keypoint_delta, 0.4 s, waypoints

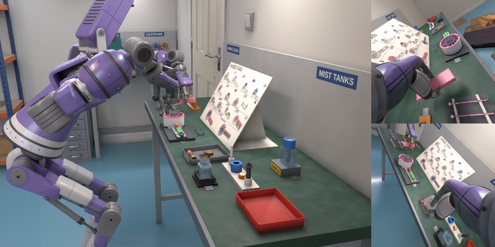R -70 292 1040, 0 100 -1, 67 0 74, 2, tips 15 34 124, 16 59 125, 6 44 74, -10 40 66. L -17 400 1622, 0 100 0, -47 0 88, 17, tips 15 -25 124, 15 -69 125, 6 -45 63, -10 -43 56. Base. Camera 480, 0 31 95, 100 1 0

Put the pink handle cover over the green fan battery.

R500500500497500496503500503t500500500i500500500m500500500r500500500 L497470432501500484497500517t501488497i501513497m500500500r500500500 B500500500
